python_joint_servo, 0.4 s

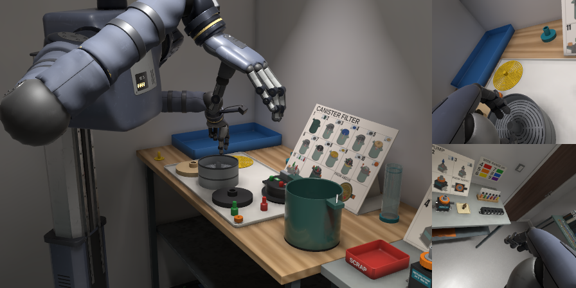R joints 75 68 -43 129 -105 99 -127, 448 -278 1362, 0 0 -100, 100 0 0, 96, tips 15 -12 123, 21 106 124, 4 106 125, -13 107 122, -28 104 102. L joints -49 21 40 124 5 -83 82, 144 563 995, 0 -1 -100, 12 -99 1, 33, tips 15 -23 124, 24 -71 125, 6 -71 125, -10 -40 66, -21 -39 60. Torso joints 923. Base. Camera 667 -1116 1578, -29 91 -31, 95 31 -1
right.servo_j([1.306, 1.182, -0.749, 2.254, -1.840, 1.722, -2.225])
right.gripper.move(0.096)
right.move_thumb(0.015, -0.012, 0.123)
right.move_index(0.021, 0.106, 0.124)
right.move_middle(0.004, 0.106, 0.125)
right.move_ring(-0.013, 0.107, 0.122)
right.move_little(-0.028, 0.104, 0.102)
left.servo_j([-0.855, 0.362, 0.689, 2.158, 0.088, -1.447, 1.436])
left.gripper.move(0.033)
left.move_thumb(0.015, -0.023, 0.124)
left.move_index(0.024, -0.071, 0.125)
left.move_middle(0.006, -0.071, 0.125)
left.move_ring(-0.010, -0.040, 0.066)
left.move_little(-0.021, -0.039, 0.060)
torso.move(0.923)
base.move(0.000, 0.000, 0.000)

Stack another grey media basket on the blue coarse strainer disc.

left.servo_j([-0.855, 0.345, 0.702, 2.075, 0.073, -1.400, 1.473])
left.move_thumb(0.015, -0.022, 0.124)
left.move_little(-0.021, -0.039, 0.059)
